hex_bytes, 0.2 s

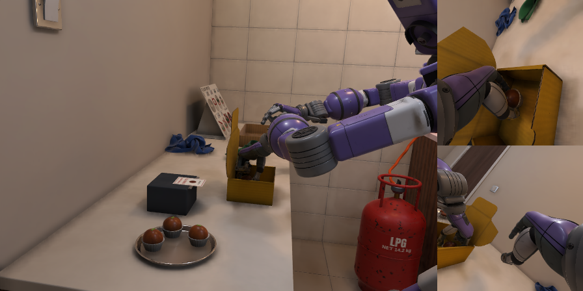R 190 222 1293, -69 67 -27, -63 -74 -24, 25, tips 15 19 124, 15 74 126, 6 43 74, -10 40 66. L 104 368 1106, -24 95 -20, 64 0 -77, 28, tips 15 -17 125, 15 -76 125, 6 -43 68, -10 -41 61. Base. Camera 399, 1 22 97, 100 -5 0

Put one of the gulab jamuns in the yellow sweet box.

800800800800800800BED8008008008008008008008008008008008008027FB819800800800B517FC84180B7F77B880A800800800800800800800800800
